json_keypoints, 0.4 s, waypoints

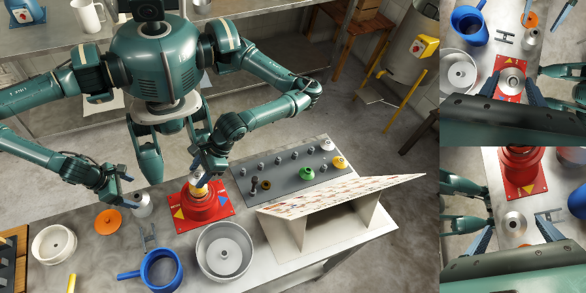R 347 -201 120, 1 49 -87, 100 0 0, 92. L 408 0 199, 0 -50 -87, -100 0 0, 54. Base. Camera 844 -93 926, -57 21 -80, 35 94 1
{"right": {"points": [346.3, -260.0, 224.6, 291.2, -200.4, 120.1, 403.0, -200.9, 120.6]}, "left": {"points": [408.5, 59.3, 303.3, 371.0, 0.0, 199.1, 445.1, -0.3, 199.0]}, "base": [0.0, 0.0, 0.000]}

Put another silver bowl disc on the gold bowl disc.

{"right": {"points": [346.6, -260.1, 224.4, 291.5, -200.5, 119.9, 403.2, -201.0, 120.3]}, "left": {"points": [408.2, 58.9, 264.6, 375.3, -0.4, 160.4, 440.3, -0.7, 160.2]}, "base": [-0.1, 0.0, 0.000]}
